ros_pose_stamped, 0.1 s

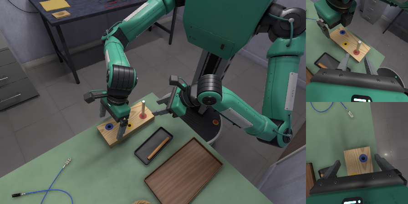R 709 -55 71, 31 -5 -95, -16 -99 -1, 110. L 554 40 118, 28 -65 -71, -92 -39 -1, 48. Camera 890 259 617, -52 -38 -76, -65 76 7
right_pose: {position: {x: 0.7092, y: -0.0550, z: 0.0714}, orientation: {x: 0.984, y: -0.082, z: 0.159, w: 0.010}}
right_gripper: {position: 0.1100}
left_pose: {position: {x: 0.5541, y: 0.0405, z: 0.1176}, orientation: {x: 0.769, y: -0.513, z: 0.319, w: 0.209}}
left_gripper: {position: 0.0483}

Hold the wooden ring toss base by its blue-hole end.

right_pose: {position: {x: 0.7112, y: -0.0561, z: 0.0623}, orientation: {x: 0.984, y: -0.082, z: 0.159, w: 0.010}}
left_pose: {position: {x: 0.5542, y: 0.0405, z: 0.1176}, orientation: {x: 0.769, y: -0.513, z: 0.319, w: 0.210}}
